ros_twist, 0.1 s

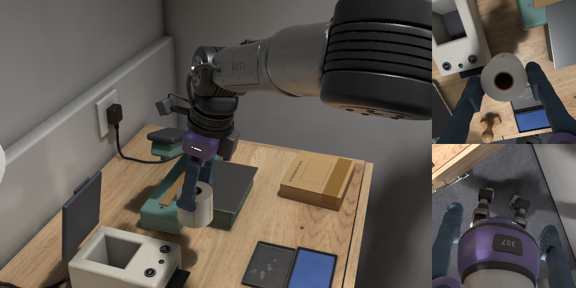R 370 71 409, 0 0 -100, 0 -100 0, 100. L 438 598 161, 15 14 -98, 70 -72 1, 57. Camera -192 868 634, 78 -38 -50, -44 -90 0

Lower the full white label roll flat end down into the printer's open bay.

right_twist: {linear: {x: 0.000, y: 0.000, z: 0.000}, angular: {x: 0.00, y: 0.00, z: 0.00}}
right_gripper: {position: 0.100}
left_twist: {linear: {x: -0.055, y: 0.218, z: -0.022}, angular: {x: 0.00, y: 0.00, z: 0.00}}
left_gripper: {position: 0.049}
